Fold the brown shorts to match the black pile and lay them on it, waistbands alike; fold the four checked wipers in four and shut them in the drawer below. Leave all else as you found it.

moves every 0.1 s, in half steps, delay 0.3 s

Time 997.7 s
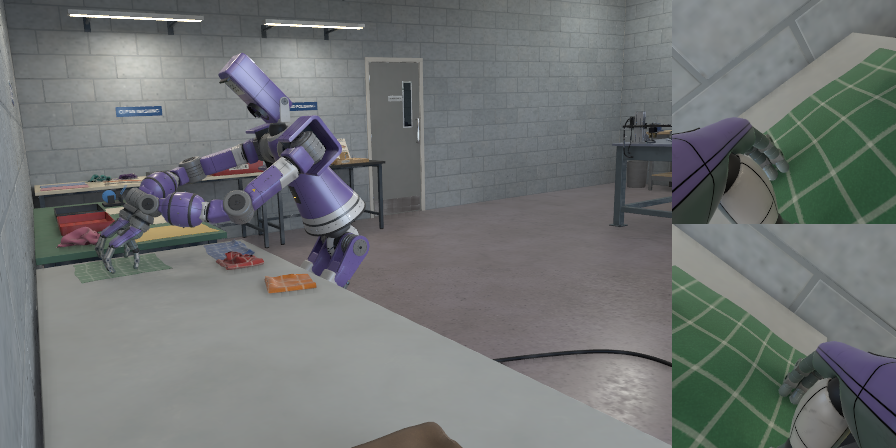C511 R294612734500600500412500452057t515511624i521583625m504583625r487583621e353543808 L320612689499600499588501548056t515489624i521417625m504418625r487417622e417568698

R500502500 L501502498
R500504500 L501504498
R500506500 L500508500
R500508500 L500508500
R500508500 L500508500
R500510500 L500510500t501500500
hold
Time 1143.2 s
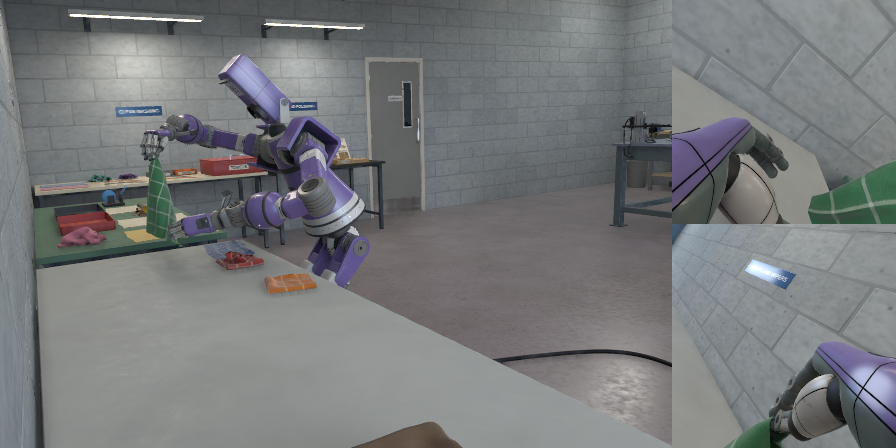C511 R339524733486584447478446419000t516543625i522551626m507547624r487547622e363511850 L367583700435531569573500569062t515492624i521415626m504415625r487414622e483556655

R504496500507468504500
R506496501510470503500
R506496501510470503500
R507496499509470505500
R507498499509470505500
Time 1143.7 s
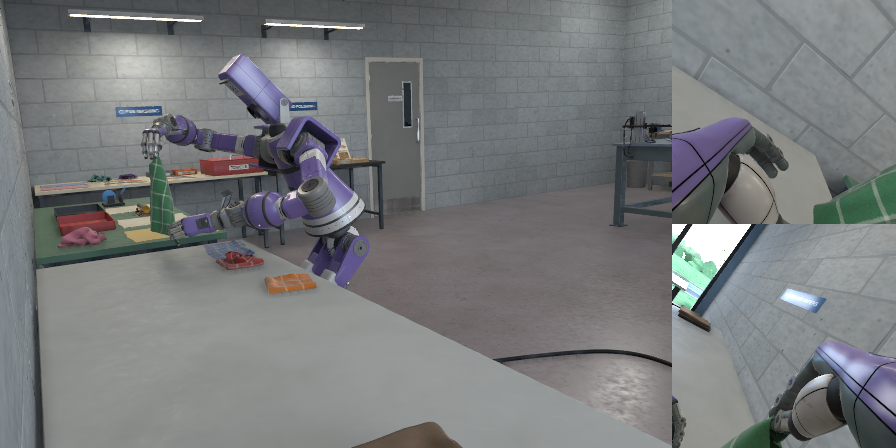C511 R340523733500585448503448415000t516543625i522551626m507547624r487547622e360515846 L367583700435531569573500569062t515492624i521415626m504415625r487414622e483556655

R508496502510468503500
R508496502510470503500e487490466
R509496500510470503500
R509496500511470504500
R510498499511470504500
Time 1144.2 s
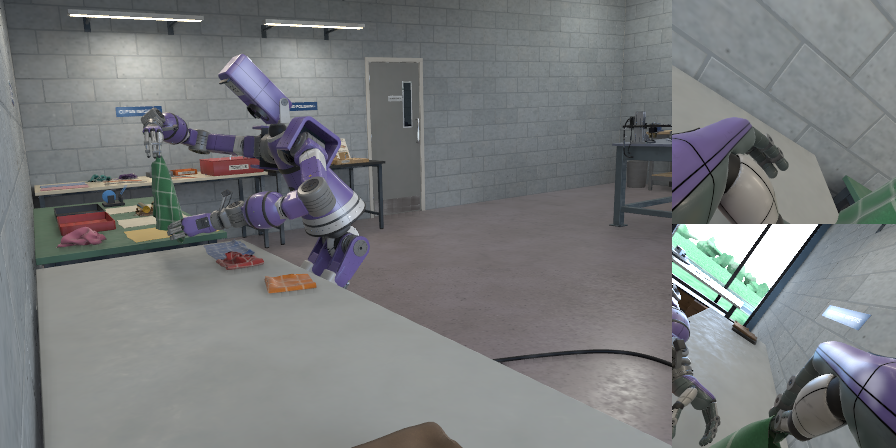C511 R343522734510589457529456415000t516543625i522551626m507547624r487547622e356515838 L367583700435532569573500569062t515492624i521415626m504415625r487414622e483556655

R510496499510472503500
R510496499510472503500
R509496500511472506500
R512498500511472506500
R512498500510474503500
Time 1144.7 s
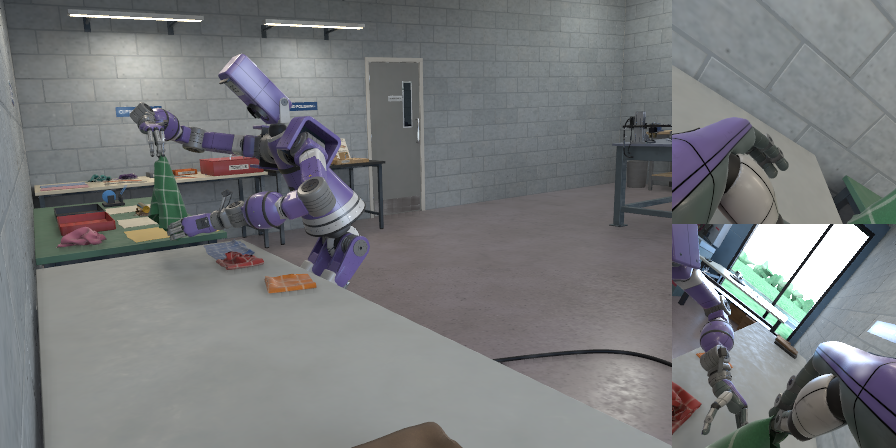C511 R346522734518593469553464423000t516543625i522551626m507548625r487547622e353513826 L367583700435531569573500569062t515492624i521415626m504415625r487414622e483556655

R509498500508478502500
R505498498505484503500e502484476
hold
hold
hold
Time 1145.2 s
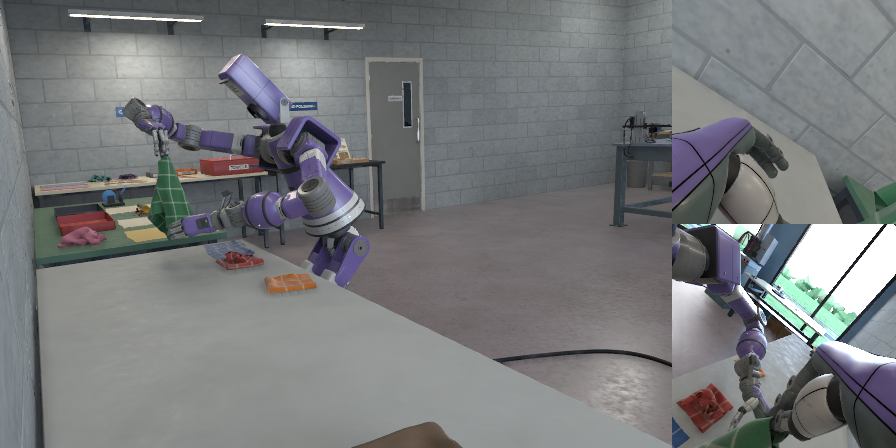C511 R348521735520596480570472434000t516543625i522551626m507548625r487547622e352510816 L367583700435531569573500569062t515492624i521415626m504415625r487414622e483556655

hold
hold
R502500501
hold
R500500500
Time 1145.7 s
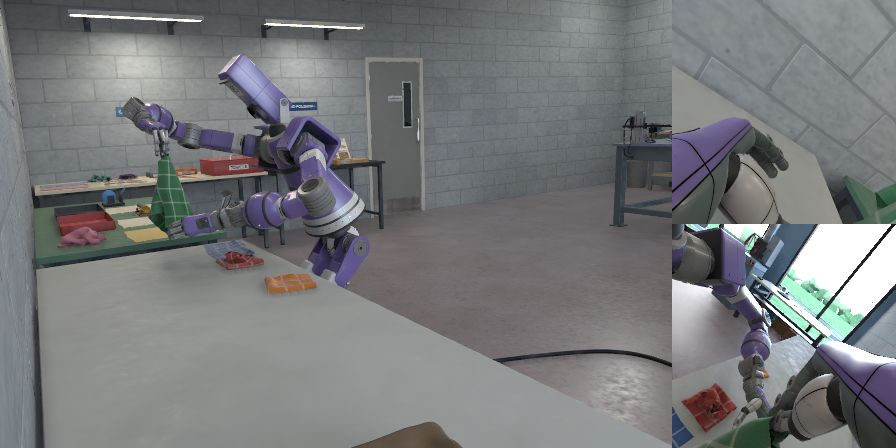C511 R348521735520596481570472434000t516543625i522551626m507548625r487547622e352509816 L367583700435531569573500569062t515492624i521415626m504415625r487414622e483556655

hold
hold
hold
hold
hold
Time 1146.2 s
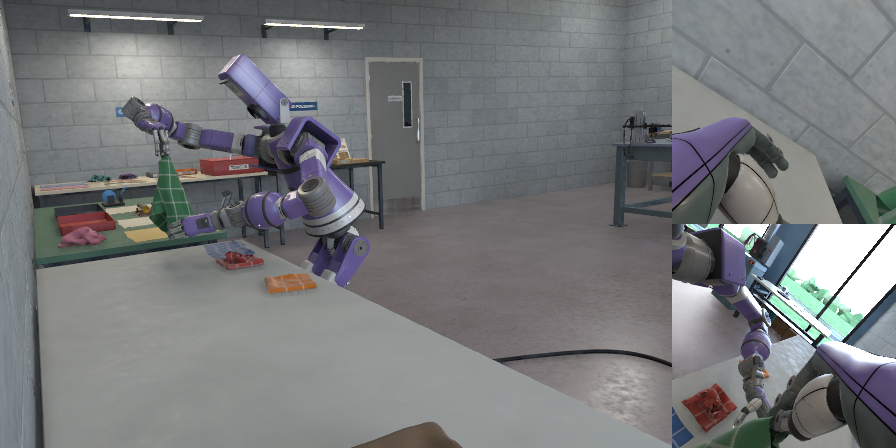C511 R348521735520596481570472434000t516543625i522551626m507548625r487547622e352509816 L367583700435531569573500569062t515492624i521415626m504415625r487414622e483556655

hold
hold
hold
hold
hold
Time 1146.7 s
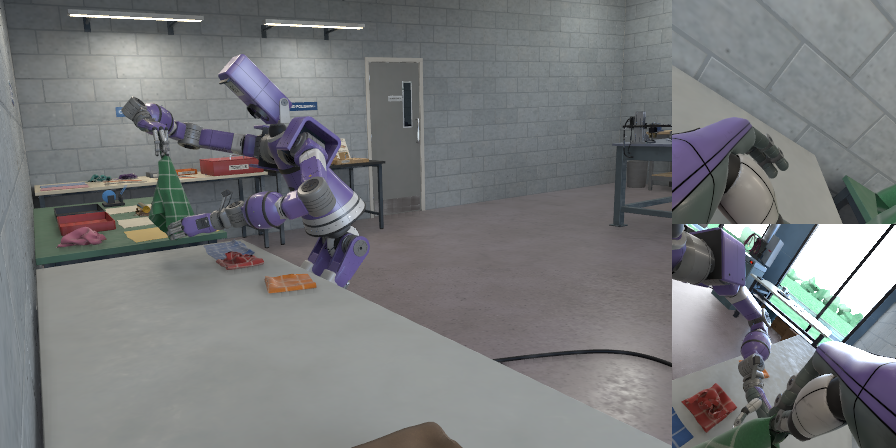C511 R348521735520596481570472434000t516543625i522551626m507548625r487547622e352509816 L367583700435531569573500569062t515492624i521415626m504415625r487414622e483556655

hold
hold
hold
hold
hold
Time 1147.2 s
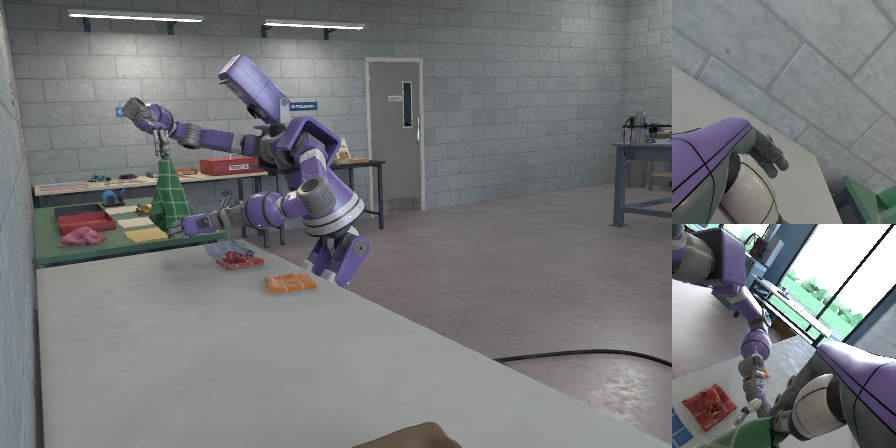C511 R348521735520596481570472434000t516543625i522551626m507548625r487547622e352509816 L367583700435531569573500569062t515492624i521415626m504415625r487414622e483556655

hold
hold
hold
hold
hold
hold
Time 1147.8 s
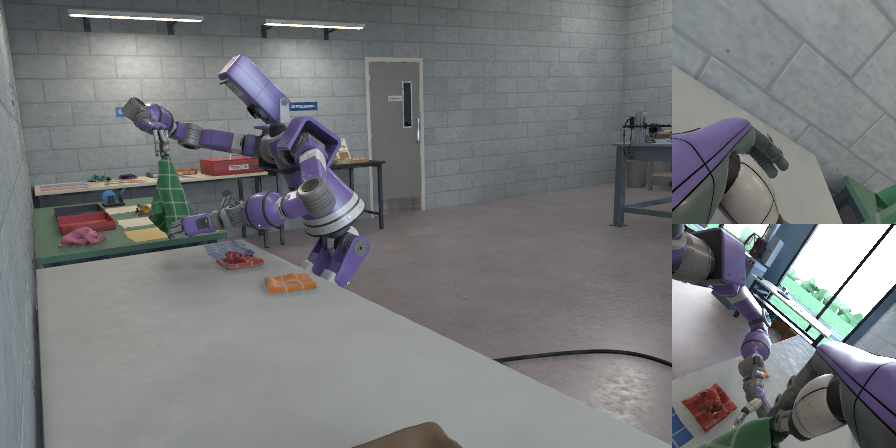C511 R348521735520596481570472434000t516543625i522551626m507548625r487547622e352509816 L367583700435531569573500569062t515492624i521415626m504415625r487414622e483556655

R500500500500496500500 L497500501500504500500
R501500503500494500500 L495500504500508500500
R503500504500492500500 L492500507500512500500
R502498505500490500500 L489500508502516501500e488498498
R502498505501490498500 L489498508502520501500e484494496
R502500505501490498500 L489498508500520500500e479486493
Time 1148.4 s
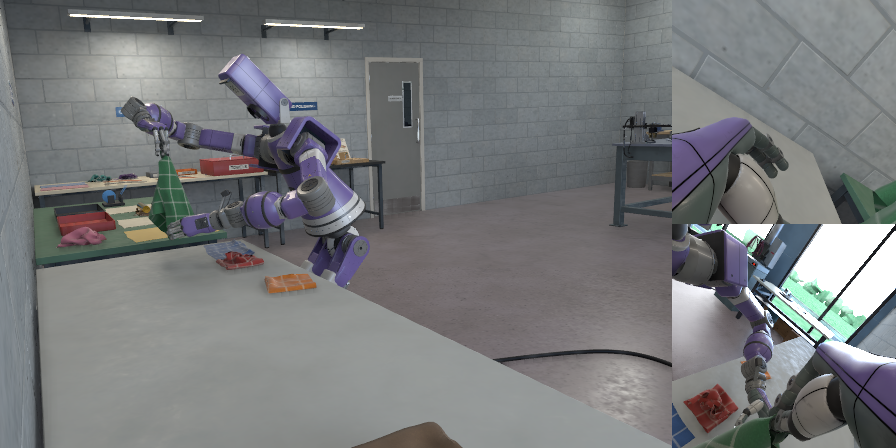C511 R349521735520596481572472436000t516543625i522551626m507548625r487547622e352509815 L367583701438531572575500566062t515492624i521415626m504415625r487414622e482555654

R502500505500488500500 L488496509500520500500i500501500
R502498505500488500500 L488498509502520501500i500499500r500501500
R502500505500486500500 L488498509502522501500t500499500i500501500m500501500
R503500504500488500500 L489498508500522500500
R503498504500488500500 L488498509500520500500
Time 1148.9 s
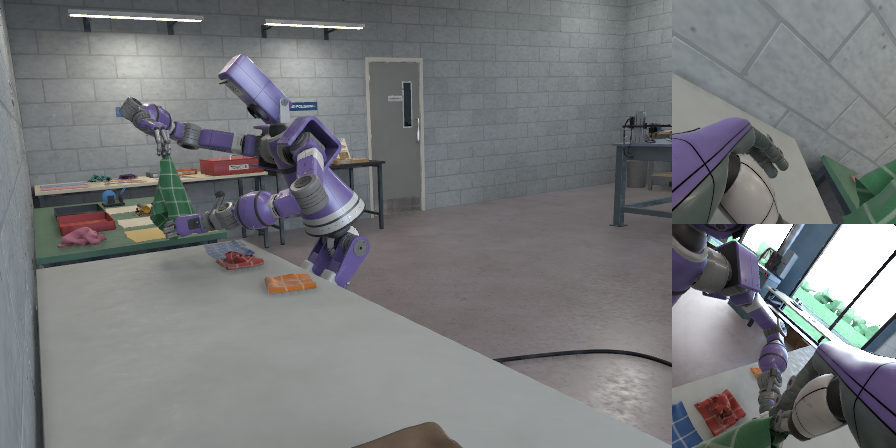C511 R349521737523596483578472444000t516543625i522551626m507548625r487547622e352509812 L364582704452530582586500551062t515492624i521415626m504415625r487414622e476552653

R502498505500488500500 L487498511501520498500i500499500
R502498505502488501500 L488498509501520498500i500501500
R503500506502488501500 L488498509502520501500
R503500506500488500500 L488498509502522501500i500501500
R502498505500488500500 L487498511500522500500r500501500
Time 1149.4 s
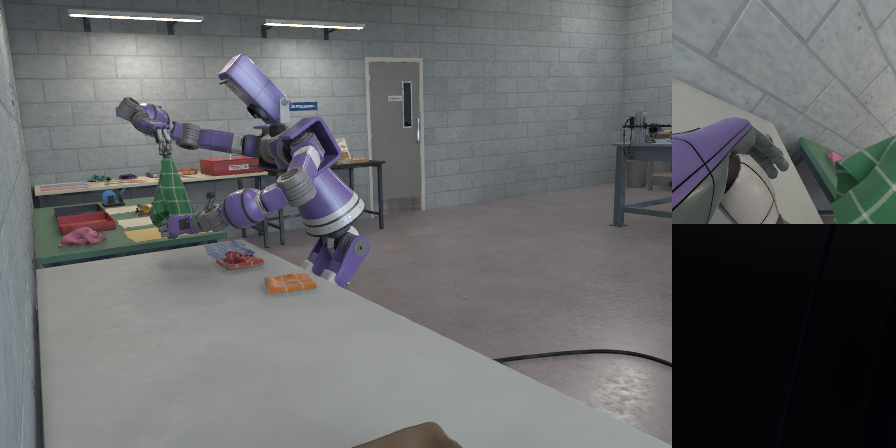C511 R350521738524596486584472453000t516543625i522551626m507548625r487547622e352509809 L361582707469529590594499533061t515491624i521415626m504416625r487415622e466546651

R502498505500488500500 L485498510500520500500t500495500i500502500m500501500
R503500504500488500500 L488498509502520501500t499500500i500499500m499500500
R503500504500486500500 L487498511502522501500t499500500i500500499m500501500
R502498505500488500500 L487498511500520500500t500501500i500500499
R503498506500488500500 L486498513500520500500i500501500
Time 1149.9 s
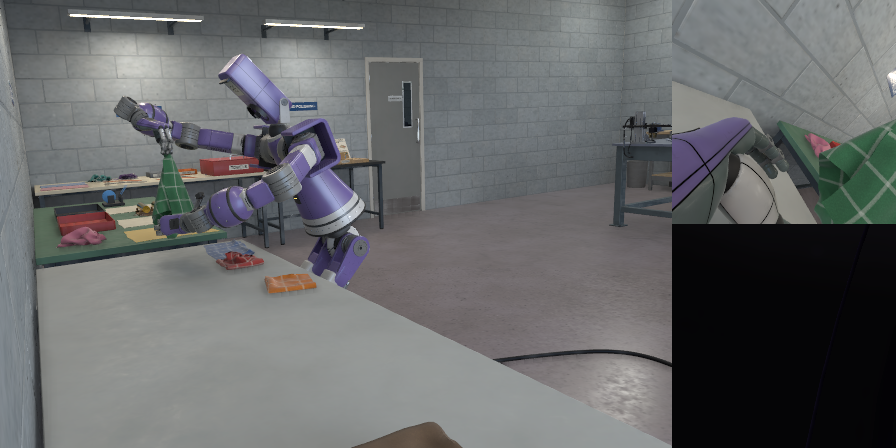C511 R350520740526596489588472462000t516543625i522551626m507548625r487547622e352509806 L359581710487528595599499513057t515489625i521417626m504416625r487416622e455544653

R503500506500488500500 L487498511500520500500
R503500504500488500500 L487498511502520501500
R503498504502490501500e503486490 L488498509502518501500
R501498503500492500500 L491500509500514500500
R500500504500494500500e502486496 L494498506500510500500
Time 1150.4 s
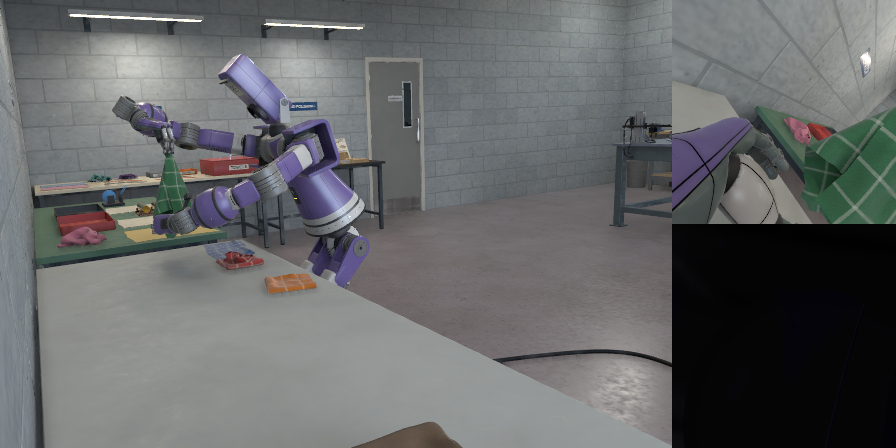C511 R351520741527596492592472473000t516543625i522551626m507548625r487547622e352509803 L356581713506527596600500494058t515490625i521417625m504417625r487416622e444544657

R501500503e501488498
Re500494500
hold
hold
hold
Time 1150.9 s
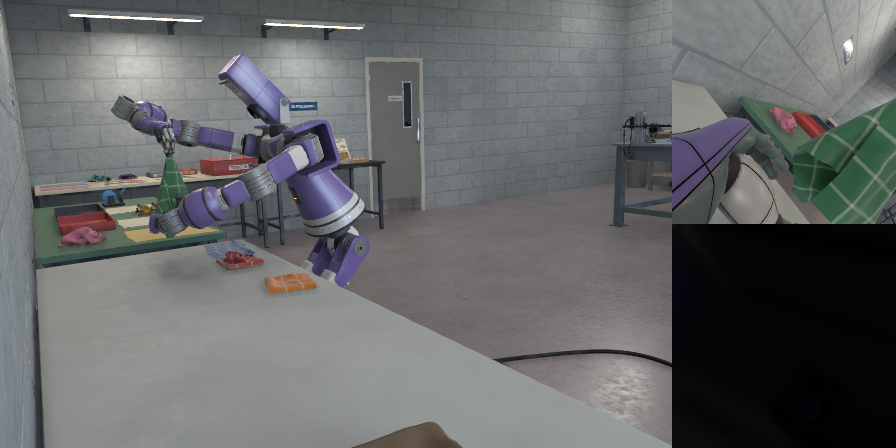C511 R351520742527596494593472478000t516543625i522551626m507548625r487547622e353506802 L355580715516526595599500484058t515490625i521417625m504417625r487416622e439544659

hold
L500500500
hold
hold
hold
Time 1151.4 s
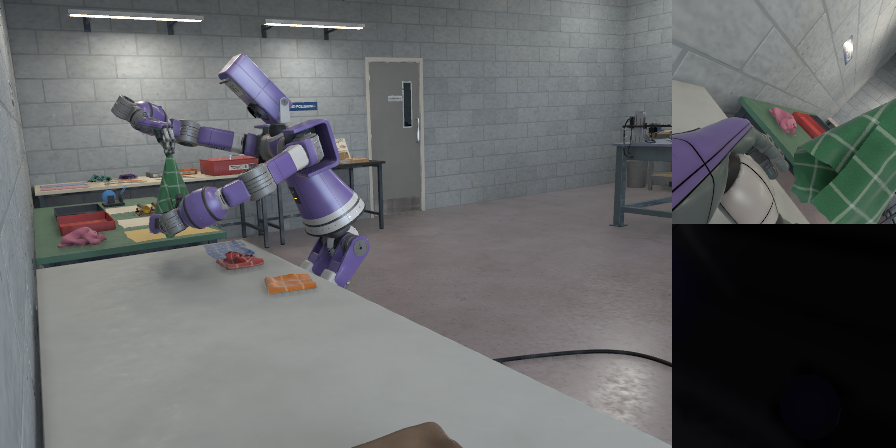C511 R351520742527596494593472477000t516543625i522551626m507548625r487547622e353506802 L355580715516526595599500484058t515490625i521417625m504417625r487416622e439544659

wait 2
L500498509t500499500m500501500r500501500
L499494518t500500499m499500500r500502500
L500490525t500495500i500503500m500501500
L501488532t500498500i500502500m500502500
L502490538t500496500i500502500r500501500
L503492540t500501500m500502500r500502500
L503496540t500501500r500501500
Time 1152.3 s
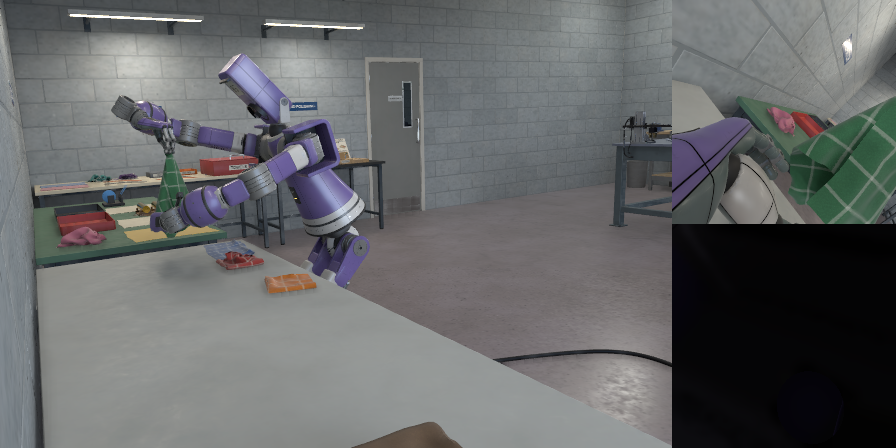C511 R351520742527596494593472477000t516543625i522551626m507548625r487547622e353506802 L355579719516526595599500484054t515487624i521419625m504417625r488418622e439543659

L503498540t500501500
L505502541
L505506541
L507508538
L506510535
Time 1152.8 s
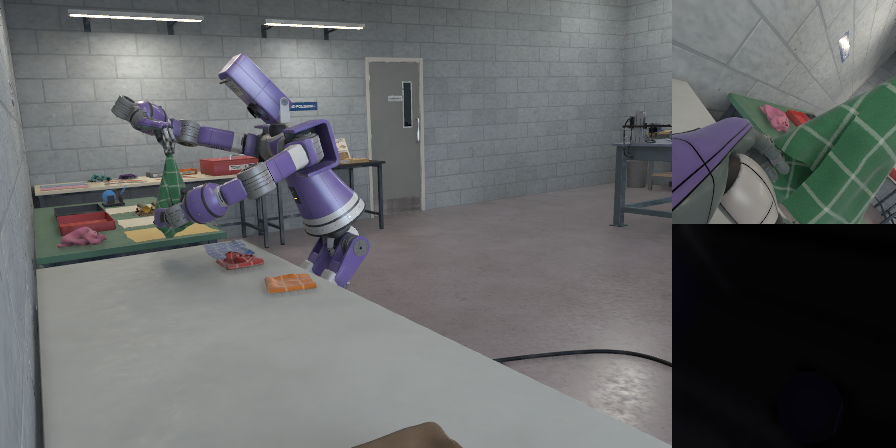C511 R351520742527596494593472477000t516543625i522551626m507548625r487547622e353506802 L355577730516526595599500484052t515487624i521420625m504420625r488419622e438543660

L505510528
L505510521
L501504510
hold
L500500500
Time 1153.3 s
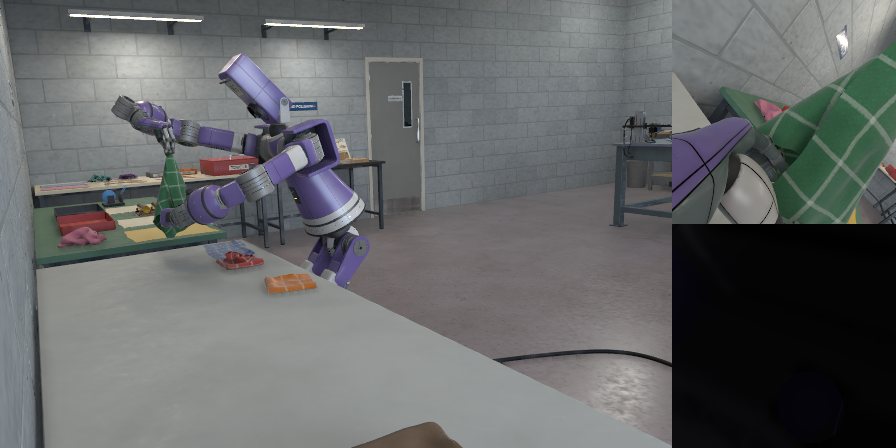C511 R351520742527596494593472477000t516543625i522551626m507548625r487547622e353506802 L357580739516526595599500484052t515487624i521420625m504420625r488419622e437545661

hold
hold
hold
hold
hold
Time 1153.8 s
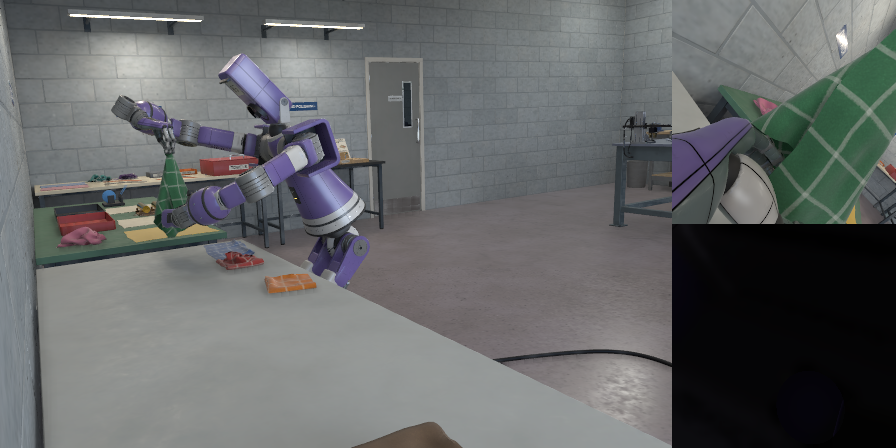C511 R351520742527596494593472477000t516543625i522551626m507548625r487547622e353506802 L357580740516526595599500484052t515487624i521420625m504420625r488419622e437545661

hold
Lt500498500i500502500m500502500r500502500
Lt500495500i500505500m500505500r500505500
Lt500497500i500501500m500501500r500505500
Lt501487498i500507499m500504499
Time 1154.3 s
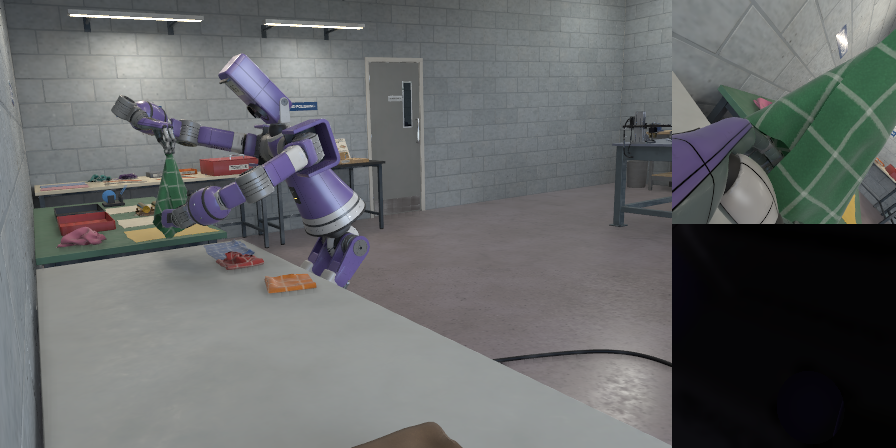C511 R351520742527596494593472477000t516543625i522551626m507548625r487547622e353506802 L357580740516526595599500484052t515487624i521420625m504420625r488419622e437545661

Lt499500500i500501500m500501500
Lt500491499i500507500m500504500r500505500
Lt500501501i500501501m500501501r500502500
Lt500498501i500504500m500505500r500504500
Lt500500501m500502500
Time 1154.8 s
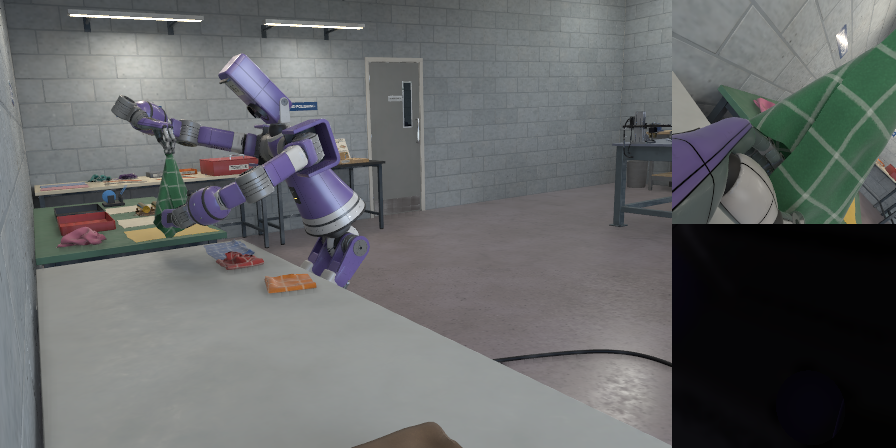C511 R351520742527596494593472477000t516543625i522551626m507548625r487547622e353506802 L357580740516526595599500484039t515479624i521426625m504424625r488424622e437545661

Lt501490498i500507499m500504499
Lt500497500i500503500m500504500r500503500
Lt500497500i500504500m500505500r500505500
Lm500504500r500505500
Lt500497500m500501500
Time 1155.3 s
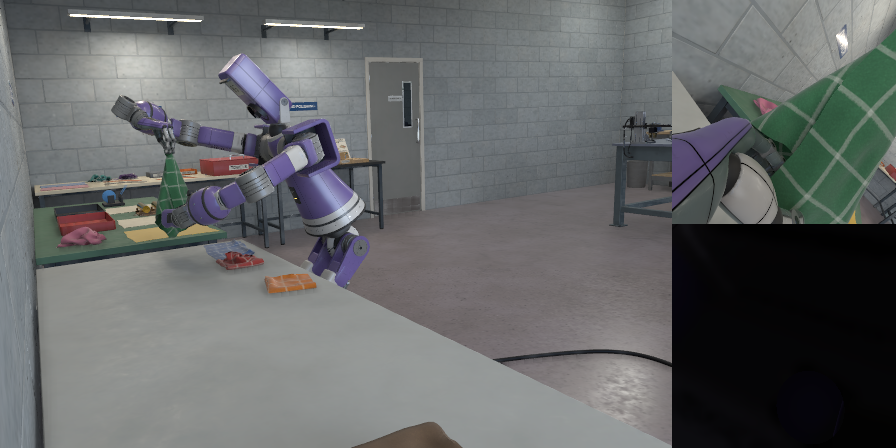C511 R351520742527596494593472477000t516543625i522551626m507548625r487547622e353506802 L357580740516526595599500484025t516472624i521433625m504429625r488429622e437545661

Lt500490497i500506498m500502499
Lt500499500i500501500m500501500
Lt500494498i500504499m500503499r500505500
Lt502483494i500509497m500506498
Lt503471487i499517494m500509497r500504500
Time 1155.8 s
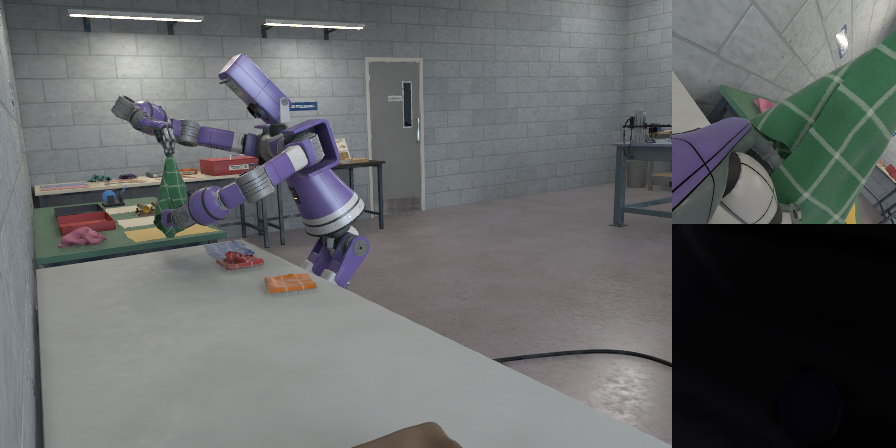C511 R351520742527596494593472477000t516543625i522551626m507548625r487547622e353506802 L357580740516526595599500484014t516466623i521438624m504434625r488435622e437545661

Lm500508498r500502500
Li499513495m500506498r500503500
Li500515494m501506498
Lt503482491i500516494m501506498r500503500
hold
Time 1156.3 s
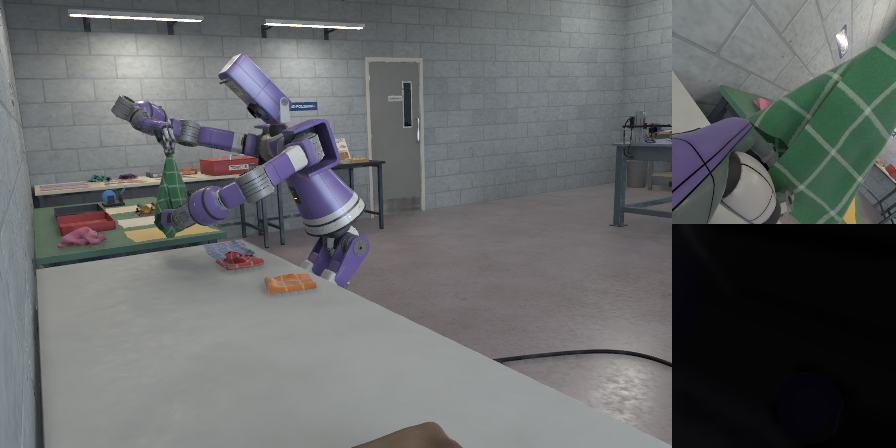C511 R351520742527596494593472477000t516543625i522551626m507548625r487547622e353506802 L357580740516526595599500484000t516454619i520442624m504441623r488440622e437545661

Lt502482491i499517493m500506498r500502500
Lt502481491i498518493m500506498r500502500
Lm500506498
Lt502481490i498519492
Lt503480490i500521492m501506498r500502500
hold
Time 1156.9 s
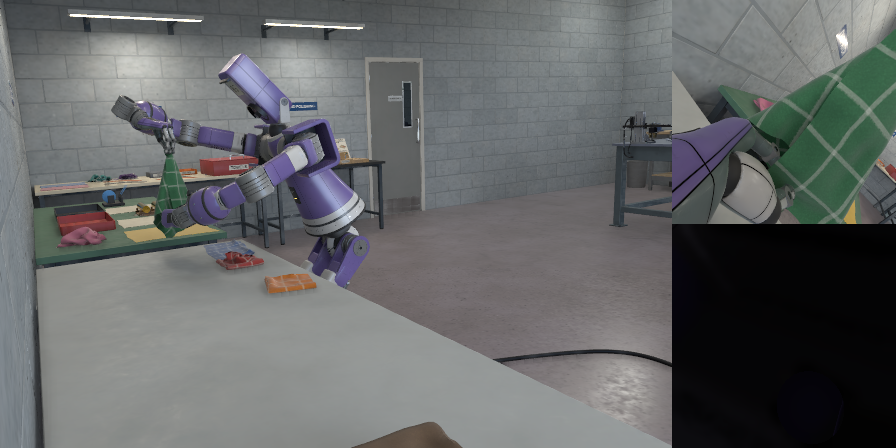C511 R351520742527596494593472477000t516543625i522551626m507548625r487547622e353506802 L357580740516526595599500484000t517452620i520441625m504444623r488445622e437545661

Lt503480489
Lt502479488i499522491m500507497r500502500
hold
hold
Lt503478488m501507497
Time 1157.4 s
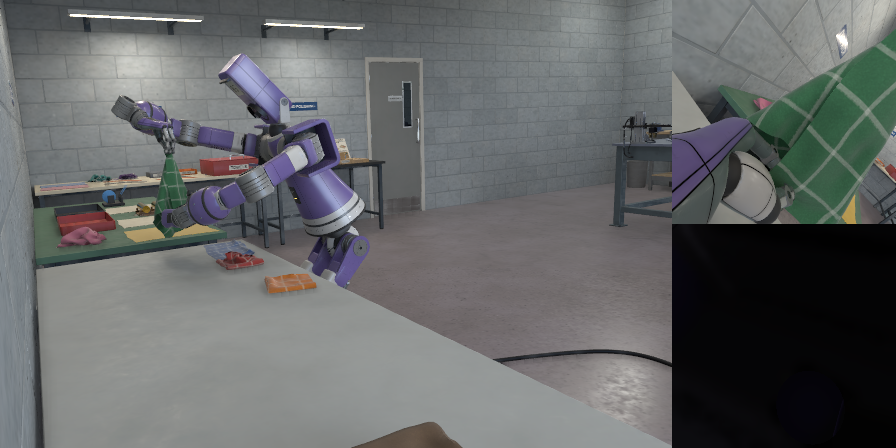C511 R351520742527596494593472477000t516543625i522551626m507548625r487547622e353506802 L357580740516526595599500484000t517452620i521441626m504445624r488447622e437545661

hold
hold
Li500523491
hold
Lm501507497
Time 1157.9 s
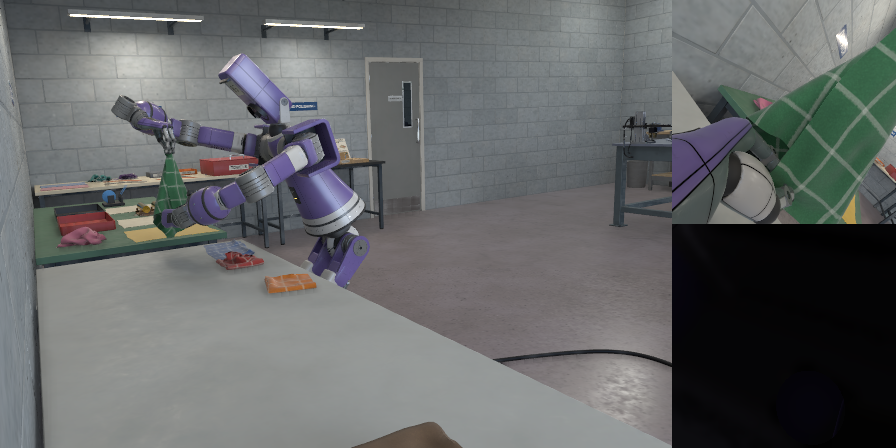C511 R351520742527596494593472477000t516543625i522551626m507548625r487547622e353506802 L357580740516526595599500484000t516453620i519441626m503445624r488448622e437545661

Lt501477488r500501500
hold
Lm500505498
Lt501476487i494523490r500501500
hold
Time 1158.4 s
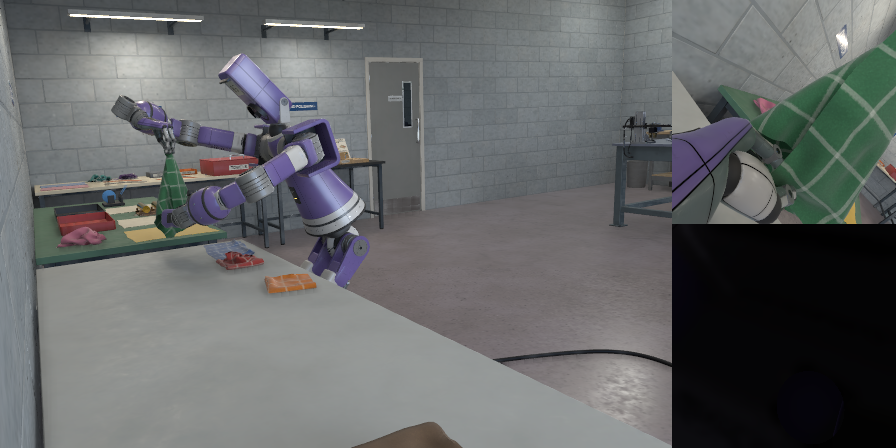C511 R351520742527596494593472477000t516543625i522551626m507548625r487547622e353506802 L357580740516526595599500484000t519452621i525442626m504449623r488449622e437545661

Li493523490m501504498r500501500
Lr500501500
hold
Lt502477487
hold
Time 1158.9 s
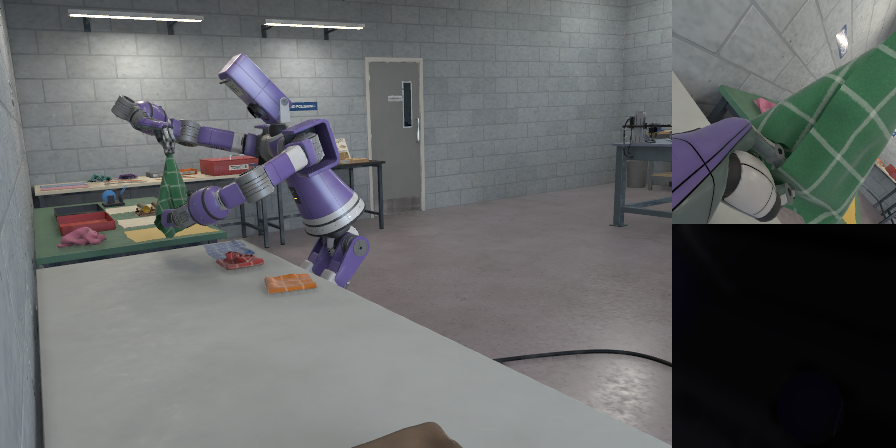C511 R351520742527596494593472477000t516543625i522551626m507548625r487547622e353506802 L357580740516526595599500484000t517451621i527444626m504450623r488450622e437545661

hold
hold
hold
hold
hold
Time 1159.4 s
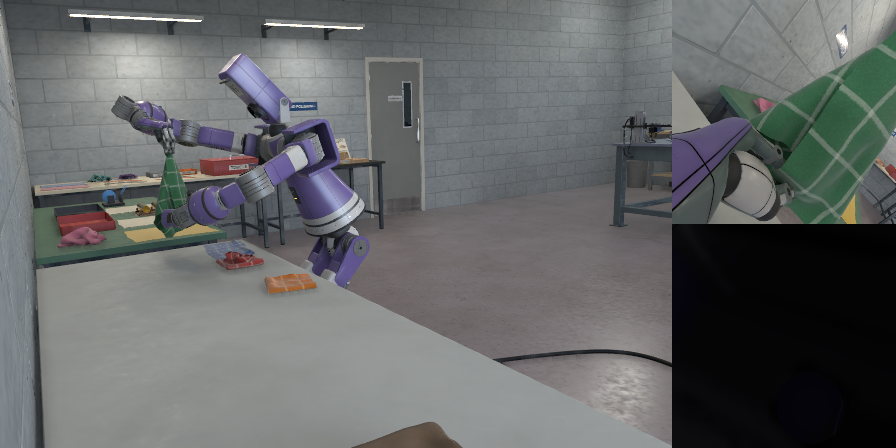C511 R351520742527596494593472477000t516543625i522551626m507548625r487547622e353506802 L357580740516526595599500484000t517451621i526443626m504449623r488451622e437545661

hold
hold
hold
hold
hold
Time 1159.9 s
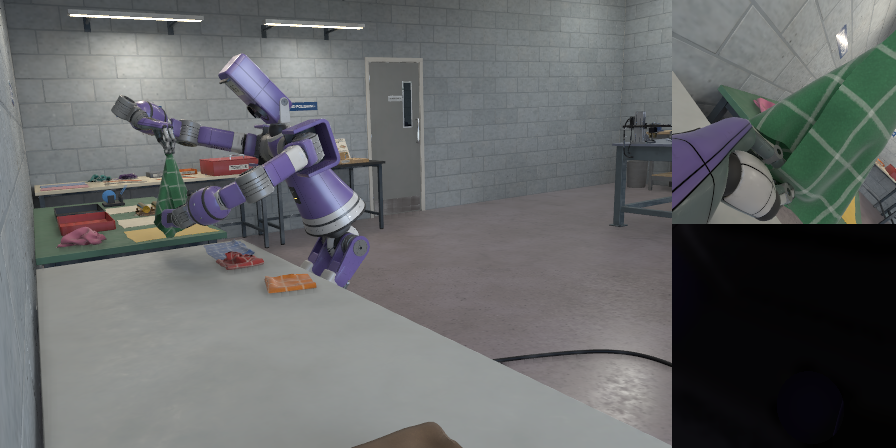C511 R351520742527596494593472477000t516543625i522551626m507548625r487547622e353506802 L357580740516526595599500484000t517450621i526443626m504449623r488451622e437545661

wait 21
R498502499498504499500 L500498496497498501500
R497502501499512497500 L502496492492498502500
R495502504499518497500 L504494489487496502500
R494502503497524496500 L506492485485492503500
R492504502497528496500 L505488482483492502500
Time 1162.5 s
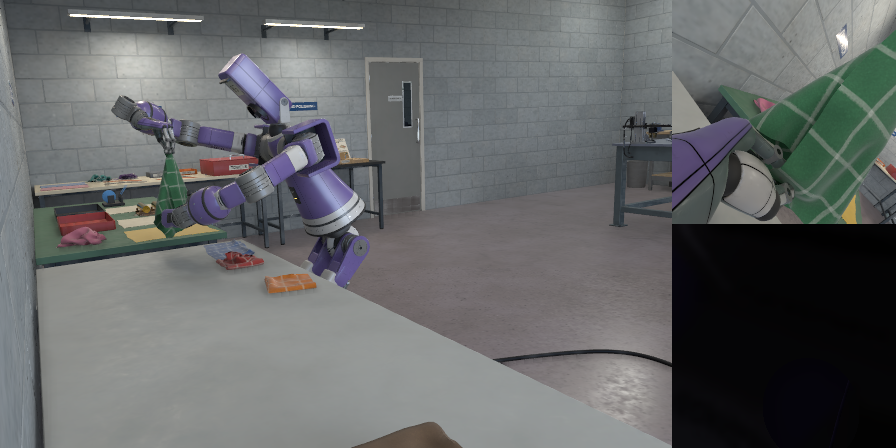C511 R351520742527596492593472475000t516543625i522551626m507548625r487547622e353506804 L357580739515528595599500485000t517450621i526443626m504449623r488451622e437544660

R493504505497530496500e500504550 L506488481482492504500
R493506505496532495500 L504486480482492504500e508444486
R493506505496532495500 L504486480480490503500e506438489
R491506504497532496500 L504486480480490503500e509440491
R491506504498532495500e501524544 L506486481480492503500e510444494
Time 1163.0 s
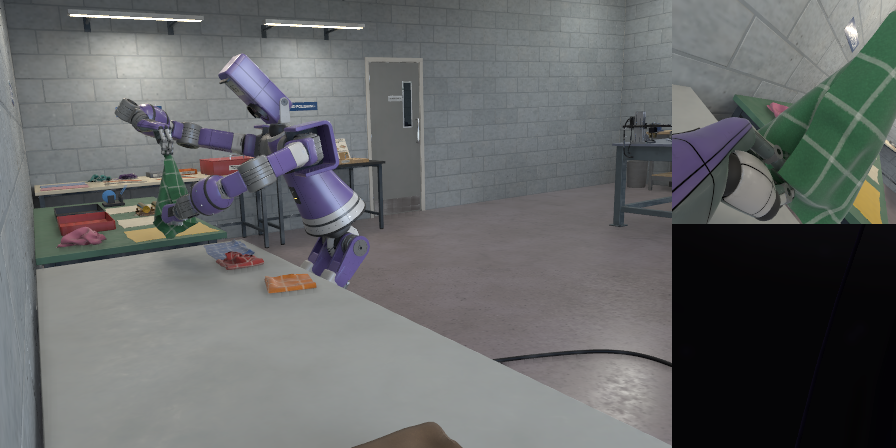C511 R349521743527595484583468454000t516543625i522551626m507547624r487547622e352509816 L358578735507542591600501491000t517450621i526443626m504449623r488451622e441533656

R491506504497532494500 L504486480480492503500e505442498
R491506504496530495500 L504486480482492504500e504444502
R492508507495530497500 L504486480482492504500e505446503
R492508507495530497500 L504484480480492503500
R492508507495532497500 L504484480480492503500
